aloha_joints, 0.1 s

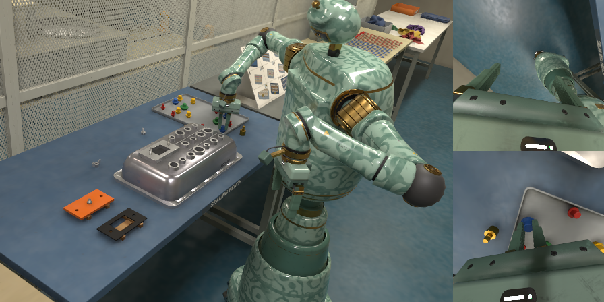R joints 91 91 -120 134 -137 79 -52, 262 -377 29, -1 0 -100, 98 -21 -1, 16. L joints 136 94 -120 136 138 -123 86, 294 383 211, 0 0 -100, 0 -100 0, 110. Torso joints 361. Base. Camera 729 1236 839, -26 -84 -48, -97 21 15
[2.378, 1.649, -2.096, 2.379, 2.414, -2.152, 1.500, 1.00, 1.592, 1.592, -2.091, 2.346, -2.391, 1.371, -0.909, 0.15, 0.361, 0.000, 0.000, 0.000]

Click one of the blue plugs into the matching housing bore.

[2.378, 1.649, -2.096, 2.378, 2.413, -2.152, 1.499, 1.00, 1.642, 1.599, -2.007, 2.402, -2.353, 1.507, -0.947, 0.00, 0.362, 0.000, 0.000, 0.000]
